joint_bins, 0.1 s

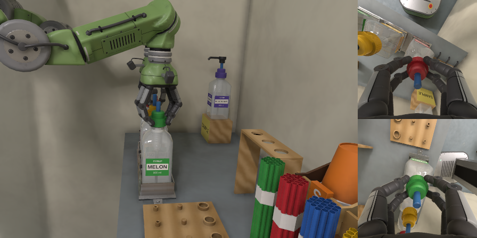R joints -6 -24 68 66 124 144 -51, 453 -159 957, 0 0 -100, -100 0 0, 28, tips 19 -23 146, 18 21 146, -18 22 145, -18 -22 146. L joints -18 -7 63 51 128 136 68, 504 63 958, 0 0 -100, -20 98 0, 22, tips 19 19 145, 18 -19 145, -18 -24 146, -18 24 146. Torso joints 799. Base. Camera 231 -826 1156, 38 89 -27, 92 -38 5

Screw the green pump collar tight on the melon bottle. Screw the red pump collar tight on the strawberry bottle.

128 131 120 136 123 135 168 27 128 128 128 128 128 128 128 128 128 128 128 128 128 125 134 123 131 124 87 13 128 128 128 128 128 128 128 128 128 128 128 128 128 128 128 128
